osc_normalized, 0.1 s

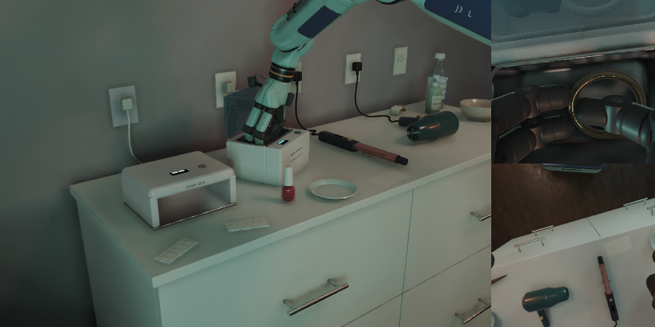R 532 28 418, 0 0 -100, 0 100 0, 152, tips 0 -92 177, 15 90 178, -15 90 178. L 775 492 74, 15 23 -96, 67 -74 -7, 1, tips 0 13 159, 15 -10 160, -15 -10 159. Camera -333 818 457, 91 -23 -35, -26 -97 -3

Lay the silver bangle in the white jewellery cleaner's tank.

[0.000, 0.000, 0.000, 0.000, 0.000, 0.000, -1.00, 0.000, 0.000, 0.000, 0.000, 0.000, 0.000, 0.000, 0.000, 0.000, 0.002, -0.001, -0.021, 0.000, 0.000, 0.000, 1.00, 0.000, 0.000, 0.000, 0.000, 0.000, 0.000, 0.000, 0.000, 0.000]
